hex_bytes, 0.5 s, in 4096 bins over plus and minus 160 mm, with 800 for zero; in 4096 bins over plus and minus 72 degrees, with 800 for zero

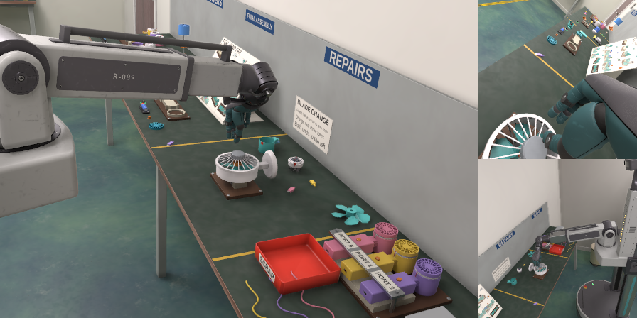R 25 562 1293, 0 100 -1, -39 1 92, 19, tips 15 31 122, 24 65 123, 6 65 123, -9 32 79, -18 32 70. Base. Camera 712, 3 44 90, 100 -7 0

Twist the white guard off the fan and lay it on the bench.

7BC6E48F27FE7FCC7E83B7FF79480080086D80480086D800800800800800800800800800800
